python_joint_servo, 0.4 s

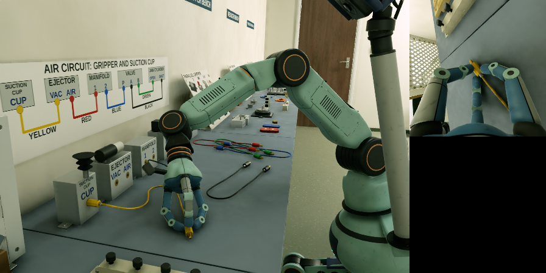R joints -35 28 81 47 64 70, 390 478 15, -36 67 -65, 33 -56 -76, 16, tips 0 -17 145, 14 6 144, -14 6 144. Torso joints 21. Base. Camera 176 1053 371, 28 -92 -26, -96 -29 0
arm.servo_j([-0.604, 0.491, 1.417, 0.825, 1.111, 1.222])
arm.gripper.move(0.016)
arm.move_thumb(0.000, -0.017, 0.145)
arm.move_index(0.014, 0.006, 0.144)
arm.move_middle(-0.014, 0.006, 0.144)
torso.move(0.021)
base.move(0.000, 0.000, 0.000)

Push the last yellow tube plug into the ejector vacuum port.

arm.servo_j([-0.604, 0.495, 1.418, 0.826, 1.108, 1.219])
arm.gripper.move(0.000)
arm.move_thumb(0.000, -0.010, 0.143)
arm.move_index(0.006, 0.003, 0.142)
arm.move_middle(-0.005, 0.003, 0.141)
